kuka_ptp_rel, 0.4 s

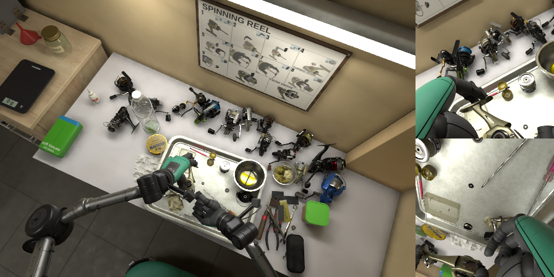R joints 57 46 -58 108 86 -46 155, 529 14 142, 34 94 4, -5 6 -100, 8, tips 18 31 106, 18 63 108, 7 44 74, -10 40 66, -22 40 59. L joints 68 33 -54 105 41 -83 59, 574 55 150, -1 -20 -98, -100 0 1, 82, tips 15 1 126, 23 -96 127, 6 -97 125, -10 -43 56, -22 -41 51. Torso joints 200. Base. Camera 399 -78 1039, 34 12 -93, 35 -94 0

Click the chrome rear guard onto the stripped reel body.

R: PTP_REL {A1 -2.41, A2 6.60, A3 3.12, A4 4.05, A5 4.87, A6 -0.31, A7 -3.18}
R: GRIP(8.1)
L: GRIP(67.6)
